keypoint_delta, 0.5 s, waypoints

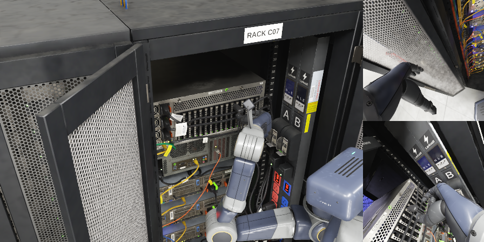R 195 547 993, -35 22 91, 93 0 36, 22, tips 15 21 124, 15 72 126, 6 43 74, -10 40 66, -22 39 60. L 8 825 469, 0 100 0, 92 0 -39, 96, tips 15 12 123, 21 -106 124, 4 -106 125, -13 -107 122, -28 -104 102. Camera 2252, -1 50 87, 100 3 0

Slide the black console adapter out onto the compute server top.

R496499523494511495503512499t500501501i500499500m500500500r500500500l500501500 L500500500500500500500500500
